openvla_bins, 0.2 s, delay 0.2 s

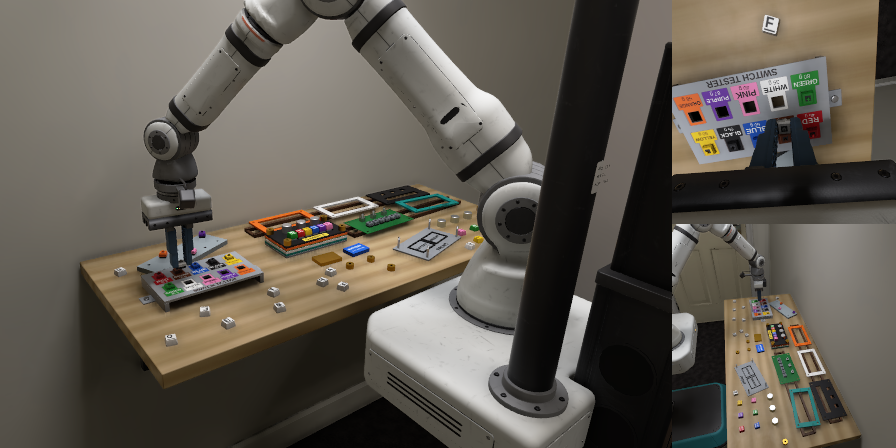R -282 63 982, -4 93 38, -85 17 -51, 14. Camera 498, 3 -93 -37

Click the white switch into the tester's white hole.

128 130 128 128 125 127 0
